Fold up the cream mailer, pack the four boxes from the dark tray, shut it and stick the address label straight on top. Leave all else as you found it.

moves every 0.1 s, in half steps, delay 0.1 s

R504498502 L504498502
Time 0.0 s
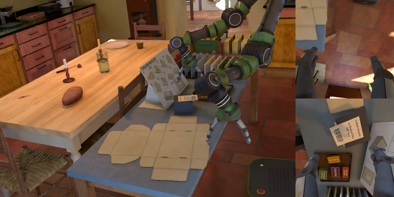C524 R545684712500600500405500532126t500425646i512574647m488574647e611603727 L558673525500600500595500469126t500575645i512426647m488426647e605615590

B500501500
B499505499
B499510499
B498516498
B498521498
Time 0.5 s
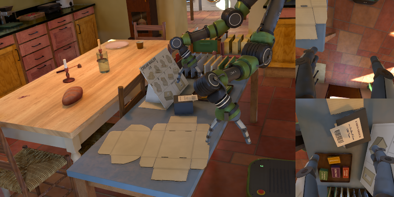C524 R545684709500600500405500532126t500425646i512574647m488574647e610603723 L557673522500600500595500468126t500575645i512426647m488426647e603615586

B497526497
B497530497
L502498501 B496535496
B496539496
B495543495
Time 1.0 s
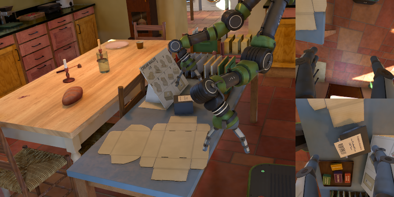C524 R541684694500600500406500533126t500425646i512574647m488574647e607603707 L551673506500600500594500467126t500575645i512426647m488426647e598615571

B495546495
B495549495
B494552495
B494555494
B494558493
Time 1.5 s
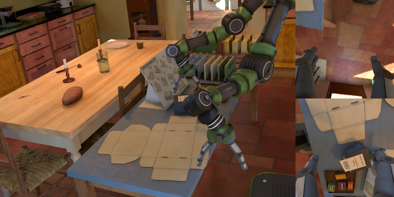C524 R536684670500600500406500535126t500425646i512574647m488574647e602603682 L542673482500600500594500465126t500575645i512426647m488426647e590615546

B494559493
B493560494
B493561494
B494561493
B494561493
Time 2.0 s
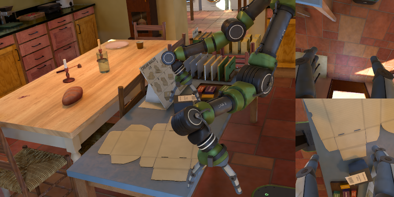C524 R528684641500600500407500537126t500425646i512574647m488574647e595603652 L530673453500600500593500463126t500575645i512426647m488426647e580615516

R504498502 B493561493
B493560494
B494558494
B494556494
B494554494
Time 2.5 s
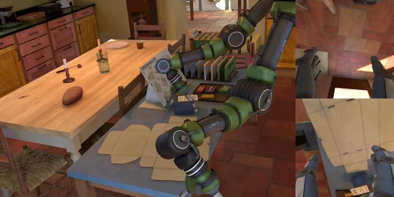C524 R521684613500600500408500540126t500425646i512574647m488574647e587603623 L518673426500600500592500460126t500575645i512426647m488426647e569615487

B494552494
B495549494
B495545495
B496541496
B496538496
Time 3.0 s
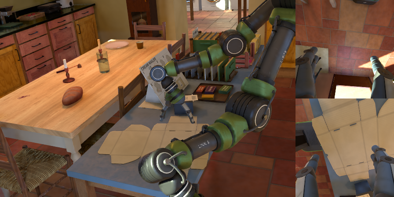C524 R514684591500600500409500541126t500425646i512574647m488574647e581603599 L507674404500600500591500459126t500575645i512426647m488426647e560615464

B497534496
B497529497
B497524498
B497519498
B498514498
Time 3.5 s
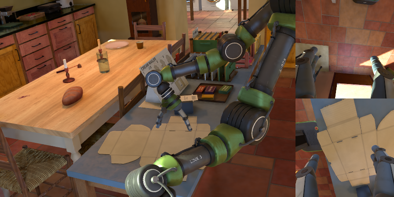C524 R509684578500600500409500542126t500425646i512574647m488574647e577603586 L501674391500600500591500458126t500575645i512426647m488426647e554615451

B499509499
hold
hold
hold
hold
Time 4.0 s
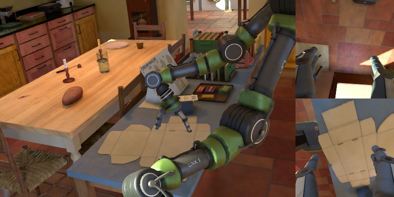C524 R509684577500600500410500543126t500425646i512574647m488574647e576603584 L500673389500600500590500457126t500575645i512426647m488426647e554615449

hold
hold
R494498499500500504500 L481492484492504512500
R481498502501502512500 L464486479484506523500
R467496503501502521500 L462480512481500533500
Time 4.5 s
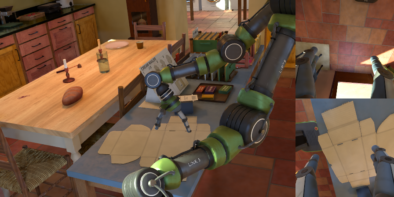C524 R507684576498600500410498543126t500425646i512574647m488574647e576603584 L497673387495600496590503456126t500575645i512426647m488426647e554615449

R459496506501504525500 L479480563483490538500
R458494512500508527500 L499480612487480543500
R465492520499514524500 L513478641490474545500
R484490530496522516500 L517478655496470547500
R500488538494528511500 L519480659502468548500
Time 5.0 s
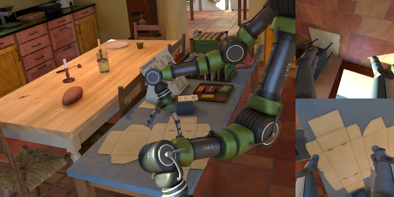C524 R499683579481598501415483550126t500425646i512574647m488574647e579606585 L494668409466592483590527467126t500575645i512426647m488426647e571629467

R512486542493532505500 L519480656512468551500
R518486543492532503500 L519482656521466551500
R519484546493532501500 L517482655528464546500
R521484547493532501500 L516484657536464539500
R521486547492532503500 L516490657545464530500
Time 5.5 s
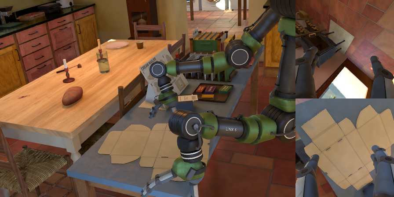C524 R501680589479598501430485570126t500425646i512574647m488574647e586612591 L497664442440578482580560496126t500575645i512426647m488426647e594635481

R519486546492534503500 L516496657552464522500
R519486546492534503500 L514500656555464511500
R519486546492532503500 L512504655558464501500
R519486546494532503500 L511508654557466489500
R519488546494532503500 L511512654556468479500
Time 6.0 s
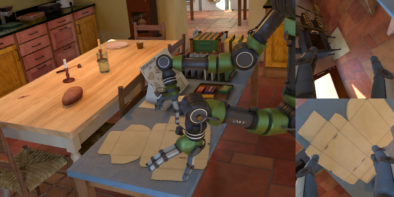C524 R505678599477597500450488586126t500425646i512574647m488574647e593617595 L500664476437578495569559542126t500575645i512426647m488426647e604635484

R519486546493532505500 L511516654550470469500
R519488546493532505500 L511518654544472462500
R518486543493532505500 L510518656539474459500
R520486544494534503500 L509516658533474458500
R517486545495534506500 L509512658526472464500
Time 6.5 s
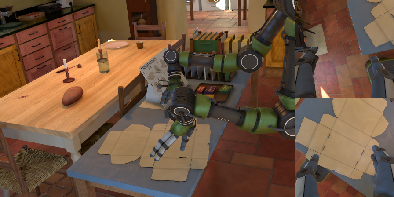C524 R509675609474597501473492596126t500425646i512574647m488574647e601621598 L502668510459591509567523571126t500575645i512426647m488426647e597635484

R519486546495532506500 L509508658520472470500
R519486546495532506500 L511506658515470476500
R520486544495532506500 L512504659512468481500
R520486544495532506500 L511502661508466488500
R520486544496532507500 L511502661509464496500
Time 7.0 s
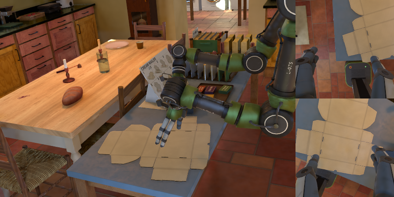C524 R512672619471595504497495600126t500425646i512574647m488574647e608625600 L505669544473596511551505586126t500575645i512426647m488426647e588634489

R520486544496532507500 L511500661508462502500
R518486543496532507500 L511498657508462506500
R517488538496530507500 L513496637507466508500
R515490532497524505500 L510496611507472508500
R510492519498516504500 L507498569506482505500
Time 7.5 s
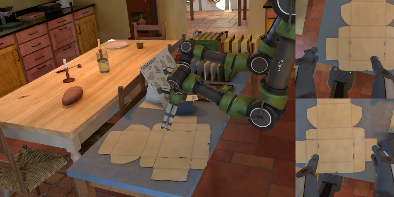C524 R516670628467594508520499598126t500425646i512574647m488574647e614627600 L507669575468595507526502596126t500575645i512426647m488426647e584632497

hold
hold
hold
hold
L500500500
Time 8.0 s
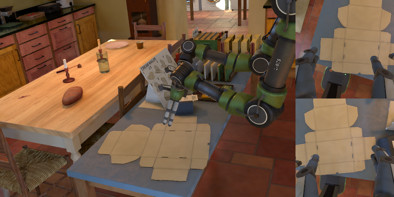C524 R516669629467594509524499597126t500425646i512574647m488574647e615627600 L507669579467594507523500597126t500575645i512426647m488426647e583632499

hold
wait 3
R504500497 L502500496
R503510499e497510501 L502510496e499512502
R503524499e497526501 L501524498e499526502
R501540498e496540503 L503540499e498542504
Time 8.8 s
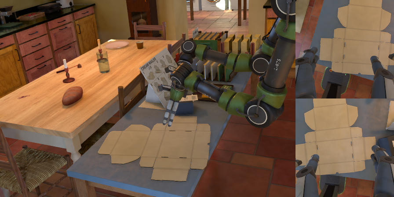C524 R516670629467594509523499597126t500425646i512574647m488574647e615629600 L507670579467594507523500597126t500575645i512426647m488426647e583634499

R501552498e497548501 L500552500e499548502
R501560498e497550501 L501562498e499550502
R503558499e497550501 L501558498e499550502
R503552499e497550501 L503552499e499550502
R503550499e497550501 L503548499e499550502
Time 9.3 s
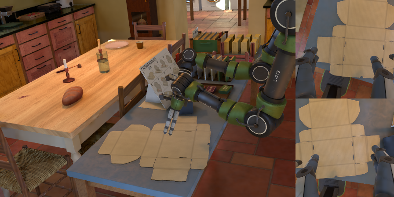C524 R516682629467594509523499597126t500425646i512574647m488574647e615640600 L507683580467594507523501597126t500575645i512426647m488426647e583644499

R501550498e497550501 L503550499e499550502
R501550498e497550501 L501550498e499550502
R501548498e497550501 L501550498e499550502
R501548498e497550501 L501548498e498550504
R501548498e497550501 L501548498e498550504
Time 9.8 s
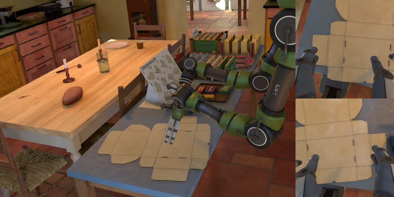C524 R516694629467594509523499597126t500425646i512574647m488574647e615651600 L507694580467594507523500597126t500575645i512426647m488426647e584656499

R501548498e497550501 L501548498e498550504
R501546498e497550501 L501548498e498550504
R503546499e497550501 L501546498e498550504
R503542499e496550503 L501540498e498550504
R503530499e496544503 L503530499e496544503
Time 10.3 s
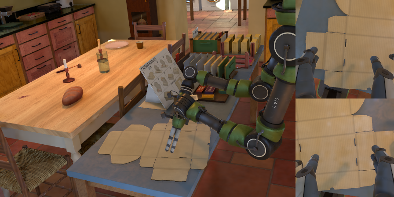C524 R516704629467594509523499597126t500425646i512574647m488574647e615662600 L507705579467594507523500597126t500575645i512426647m488426647e583667499

R501516498
hold
L501500498
hold
hold
R500526500497498489500 L498526499498498490500
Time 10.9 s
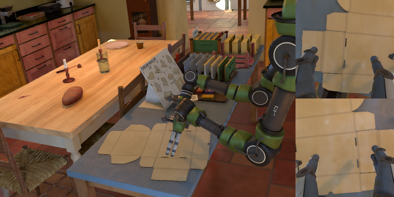C524 R516707629467594509523499597126t500425646i512574647m488574647e615666600 L507707579467594507523500597126t500575645i512426647m488426647e583670499

R497552501494498481500 L498552499497498480500
R493572501491498473500 L496574500495498475500
R493578501492498476500 L496580500495500475500
R496568500496498482500 L496570498498500483500
R500552500 L499552497498500490500
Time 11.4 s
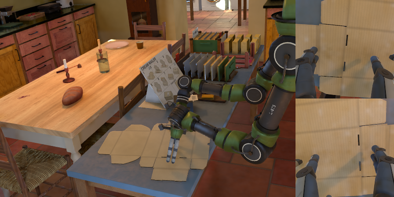C524 R515720629481598504522500598126t500425646i512574647m488574647e606661604 L507720580481598504522500598126t500575645i512426647m488426647e578668503

R503528499499500497500 L502528496
hold
hold
Rm500498501
hold
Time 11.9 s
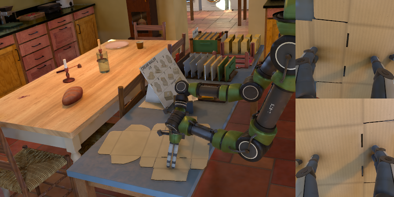C524 R515724629483598505522499598126t500425645i512574647m488575646e605660605 L506724580483598503522501598126t500576645i512426647m488425646e577668504

R506512497 L504514493m500501501
R513512480497504501500 L502514479503506499500
R519512458496510500500m500497501 L502514461503510499500
R528512438496514500500m500496502 L501514442503514499500
R530512428497516501500 L504514432503516499500t500498501
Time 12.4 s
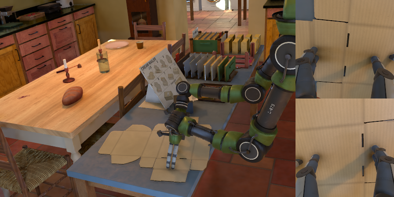C524 R517724625483598505526500597126t500426646i512574647m488577645e609663602 L506724576483598503526501597126t500576645i512426647m488427647e578669501

R533512423497516501500m500494503 L501514428503516499500
R532510424498516499500t500498499m500492503 L501514428504516497500
R532510424498516499500 L500514430504516497500t500497501
R531510426498516499500t500498499m500491503 L500514430504516497500
R530510428496514500500 L501512433503516499500m500499499
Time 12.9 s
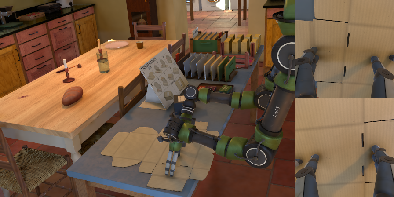C524 R523724609484598507537499593126t500425645i512574647m488576646e620668593 L506724562483598505537501593126t500576645i512426647m488427647e581670495

R528510433496514500500t500499500m500491504 L500512439503516499500t500497501
R522510453t500499500 L502512456
R514510473m500490504 Lt500496502m500498500
hold
Rm500490504
